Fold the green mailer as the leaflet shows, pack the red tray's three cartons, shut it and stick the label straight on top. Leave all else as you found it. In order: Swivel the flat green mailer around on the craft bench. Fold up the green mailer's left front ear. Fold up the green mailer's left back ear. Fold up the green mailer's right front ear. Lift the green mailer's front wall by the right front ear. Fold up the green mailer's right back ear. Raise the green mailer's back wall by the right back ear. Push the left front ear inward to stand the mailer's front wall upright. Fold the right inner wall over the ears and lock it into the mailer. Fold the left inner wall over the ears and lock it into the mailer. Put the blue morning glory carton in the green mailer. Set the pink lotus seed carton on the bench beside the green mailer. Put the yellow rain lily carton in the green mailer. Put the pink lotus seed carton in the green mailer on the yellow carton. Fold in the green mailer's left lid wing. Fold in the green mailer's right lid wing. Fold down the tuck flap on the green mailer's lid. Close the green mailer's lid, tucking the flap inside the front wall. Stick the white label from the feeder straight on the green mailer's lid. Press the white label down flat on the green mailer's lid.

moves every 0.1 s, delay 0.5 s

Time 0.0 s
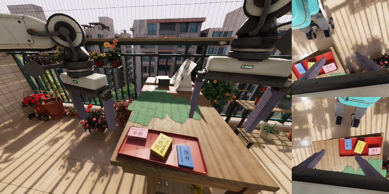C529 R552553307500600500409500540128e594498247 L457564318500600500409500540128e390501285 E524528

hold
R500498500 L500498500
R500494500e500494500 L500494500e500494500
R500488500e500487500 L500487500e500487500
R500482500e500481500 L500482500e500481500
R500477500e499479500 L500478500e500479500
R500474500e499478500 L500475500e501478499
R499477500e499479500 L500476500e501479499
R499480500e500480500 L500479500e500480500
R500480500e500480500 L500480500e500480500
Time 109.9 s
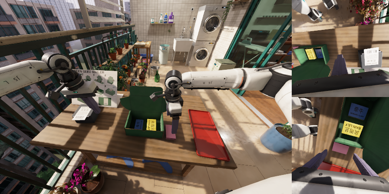C538 R536616337513599500503500600109e597537312 L439596340515598513401514506000e393535265 E482538

R500512500
R500524501
R500525500
R500519500
R499513500
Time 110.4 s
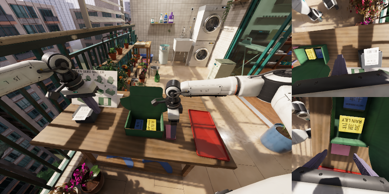C538 R538625336514599498512500599109e597541313 L439596340515598513401514506000e393535265 E482538

R500509500
hold
R500501500
hold
R500500500500500500497
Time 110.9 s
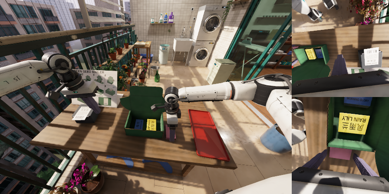C538 R538635336514599498511500599109e596545313 L439596340515598513401514506000e393535265 E482538

R500500500500500500496
hold
hold
R500500500500500500497
hold
R500500500500500500497
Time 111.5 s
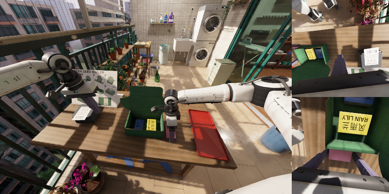C538 R538637336514599498511500599109e595546314 L439596340515598513401514506000e393535265 E482538

hold
R500500500500500500497
hold
R500500500500500500497
hold
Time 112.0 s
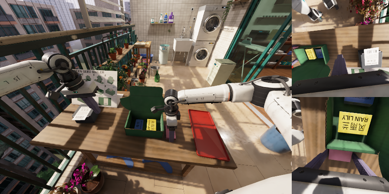C538 R538637336514599498511500599099e595546314 L439596340515598513401514506000e393535265 E482538

R500500500500500500497
hold
R500500500500500500497
hold
R500495500e501493500
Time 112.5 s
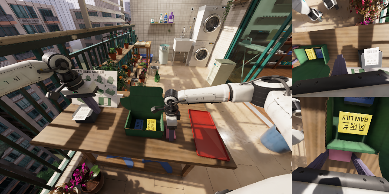C538 R538637336514599498511500599093e595546314 L439596340515598513401514506000e393535265 E482538

R500487500
R500476500
R500465500
R500468500
R500484500
hold
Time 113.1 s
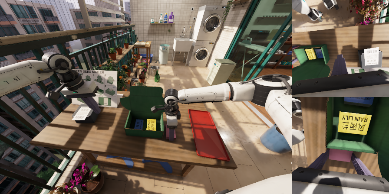C538 R538636336514599498511500599089e595545314 L439596340515598513401514506000e393535265 E482538

hold
hold
R496476498500495500500
R492456496500488501500
R484463494499477502500
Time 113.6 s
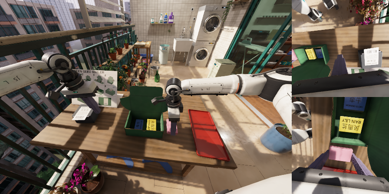C538 R538623337514599498511500599089e597539313 L439596340515598513401514506000e393535265 E482538

R478483493499468502500
R474494498499464502500e486495507
R473497505499463502500e483495508
R473497510500463501500
R473497512501462501500
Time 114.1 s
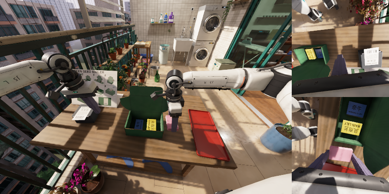C538 R535612336513599500499500600089e598536312 L439596340515598513401514506000e393535265 E482538

R473498513501462501500
R473499514501463500500
R473502515502463499500
R475508515503464499500
R481527514502472499500
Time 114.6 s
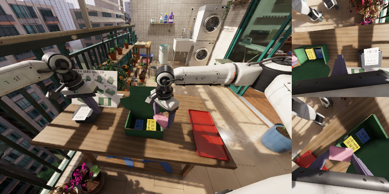C538 R521609337508599506436500577089e590533316 L439596340515598513401514506000e393535265 E482538

R489544511501483500500e489517504
R495547507501492500500
R499539503
R500526500
R501514500500500501513
